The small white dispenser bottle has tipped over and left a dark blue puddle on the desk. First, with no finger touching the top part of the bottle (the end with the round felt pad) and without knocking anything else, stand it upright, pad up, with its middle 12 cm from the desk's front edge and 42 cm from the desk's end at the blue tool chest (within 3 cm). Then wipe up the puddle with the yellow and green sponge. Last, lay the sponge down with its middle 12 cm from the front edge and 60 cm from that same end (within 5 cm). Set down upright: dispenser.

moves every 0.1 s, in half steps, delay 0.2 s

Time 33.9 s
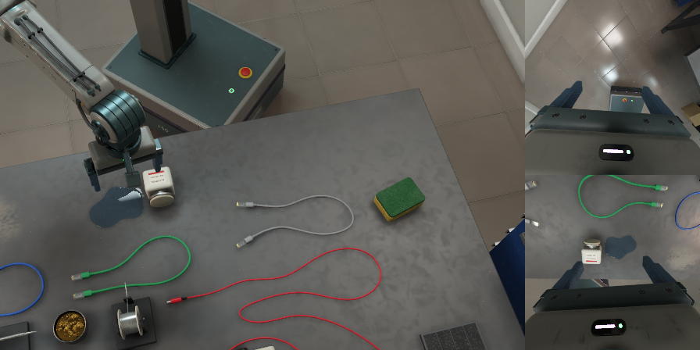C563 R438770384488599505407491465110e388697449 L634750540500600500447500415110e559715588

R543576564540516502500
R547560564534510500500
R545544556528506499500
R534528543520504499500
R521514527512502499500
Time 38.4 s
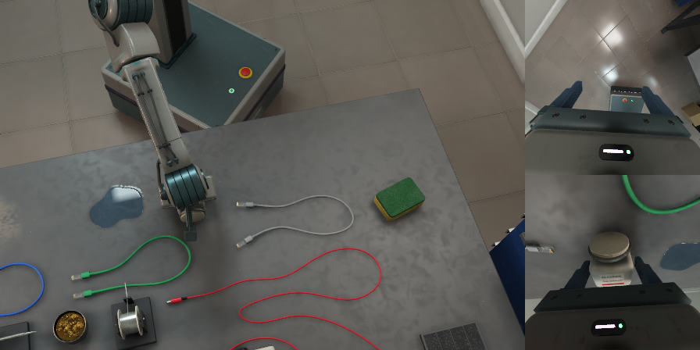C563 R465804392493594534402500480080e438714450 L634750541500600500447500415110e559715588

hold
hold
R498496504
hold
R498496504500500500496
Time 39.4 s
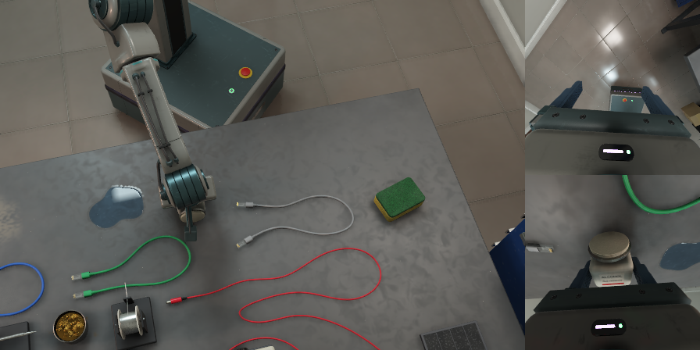C563 R465804392493594534402500480068e438714450 L634750541500600500447500415110e559715588

R500496504500500500496
hold
R498494504500500500496
hold
hold
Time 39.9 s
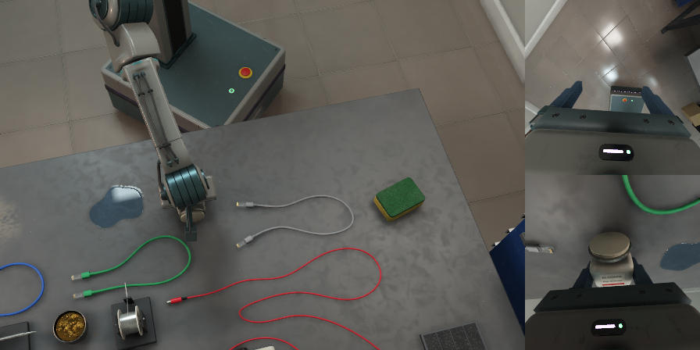C563 R465804392493594534402500480060e438713450 L634750541500600500447500415110e559715588

R498486502498502500500
R500470500494502498500
R500452500488500497500
R502436502484500497500
R506428506478500495500 L498496504
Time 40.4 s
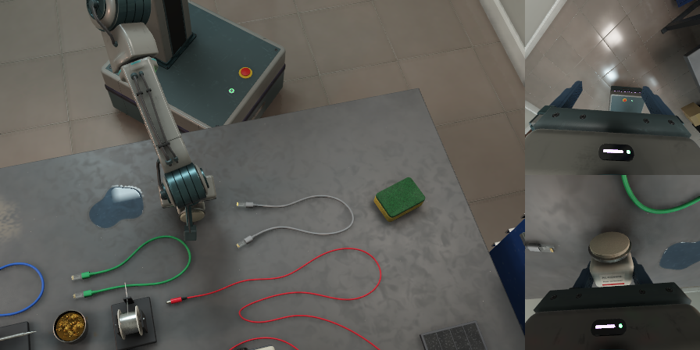C563 R465803391493594533402500481060e436714450 L634750540500600500447500415110e559715588

R516432509472500493500
R527448515464498492500
R539470520459498490500
R547486526456498490500
R551498528453498488500
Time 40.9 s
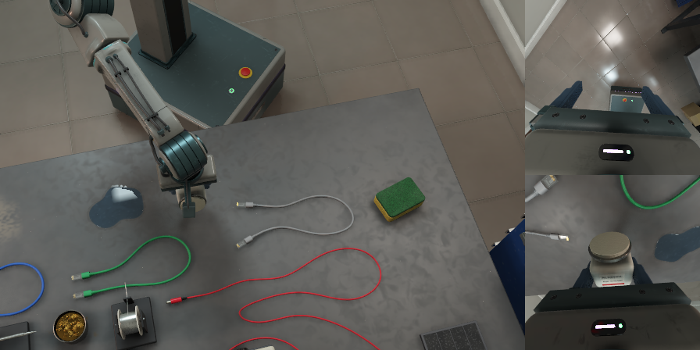C563 R468790392497599513402500480060e414719457 L634750541500600500447500415110e559715588

R553502530451500488500
R553502528451500488500
R553502530453500488500
R553500528452498490500
R551502528452498490500
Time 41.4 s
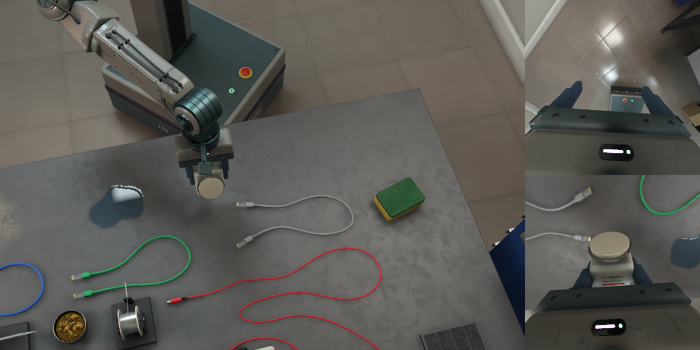C563 R478790397504598483402500479060e408724466 L634750541500600500447500415110e559715588

R551500530452498490500
R551500530451498488500
R551498530452498490500
R551498530452500490500
R551496530454500490500
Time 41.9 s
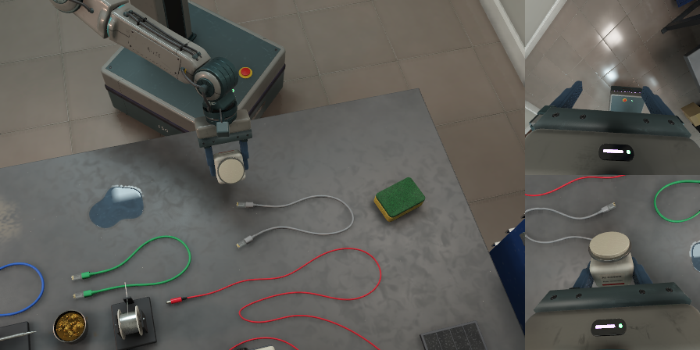C563 R489791402511586451402500478060e408734481 L634750540500600500447500415110e559715588

R549496530454500490500
R547494528456498490500
R543496528458498492500
R541496528460498492500
R539498528462500492500
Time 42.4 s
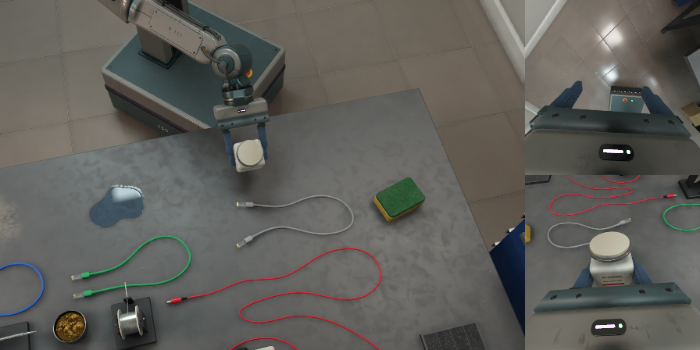C563 R500792408517562423402500478060e417743502 L634750541500600500447500415110e559715588

R537502526466500494500
R533518523470498493500
R527538519476498495500
R517552513484498497500
R508556510
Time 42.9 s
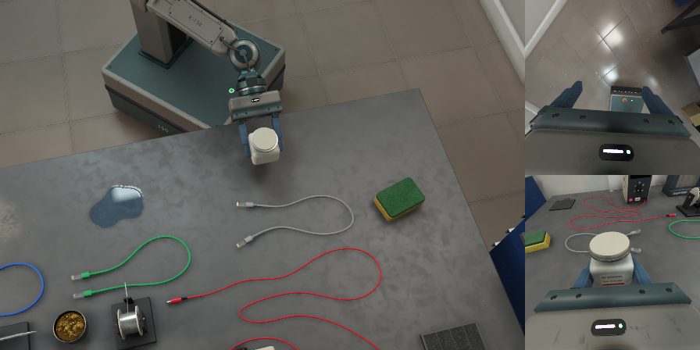C563 R508794413520540411403500478060e426746512 L634750541500600500447500415110e559715588

R502544504
hold
R498508502
hold
R498496502498500500500
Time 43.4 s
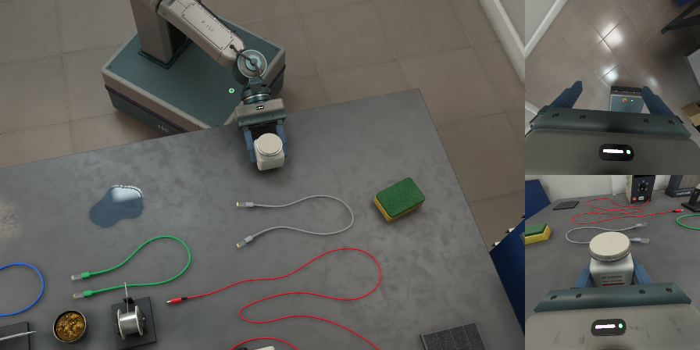C563 R510803414521535409403499477060e431746512 L634750541500600500447500415110e559715588

hold
hold
hold
hold
hold
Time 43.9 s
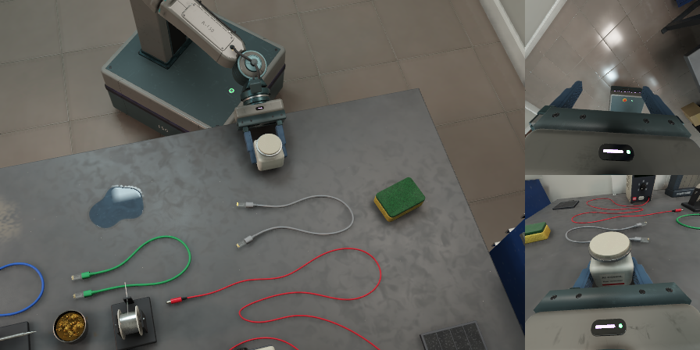C563 R510803414521534409403499477060e431746512 L634750541500600500447500415110e559715588

R498496500
hold
hold
R498498500
R498502502
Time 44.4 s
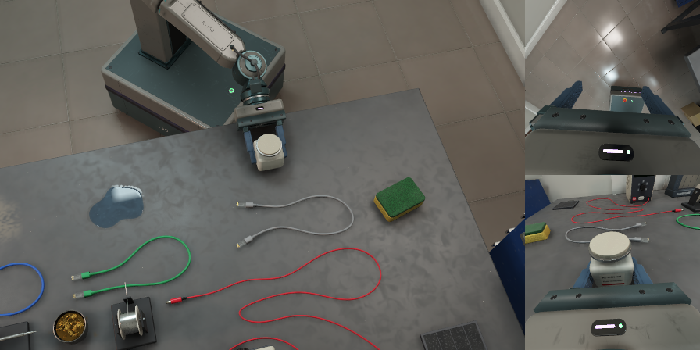C563 R510803414521534409403499477060e431746512 L634750541500600500447500415110e559715588

R498506502
R498508502
R500508502
R500508502
R498496502
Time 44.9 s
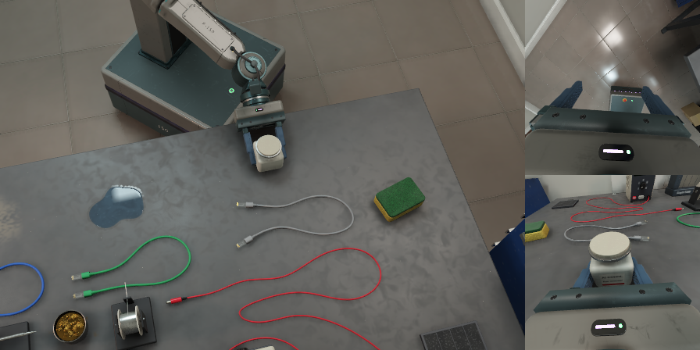C563 R510805414521534409403499477060e431746512 L634750541500600500447500415110e559715588

hold
hold
hold
hold
hold
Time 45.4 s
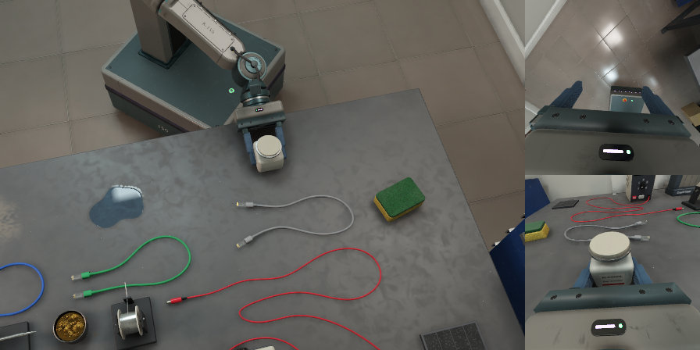C563 R510805414521534409403499477060e431746512 L634750541500600500447500415110e559715587

R500496500500500500525
R500496500
hold
hold
R498498502
